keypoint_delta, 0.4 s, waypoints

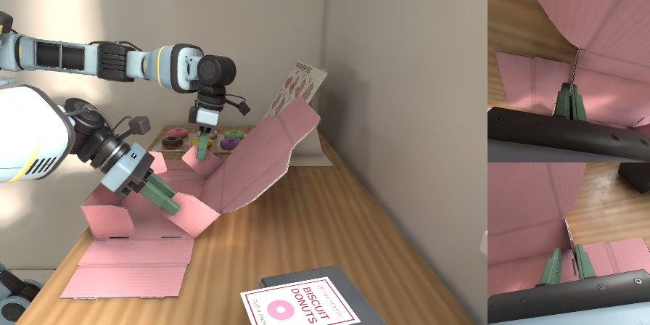R -126 292 571, 73 69 2, 3 0 -100, 24. L -106 291 840, -21 98 -1, 2 -1 -100, 2. Base. Camera 368, 0 35 94, 100 0 0

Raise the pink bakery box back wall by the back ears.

R496459489482518495482518504 L464503496547505506547505497 B500500500
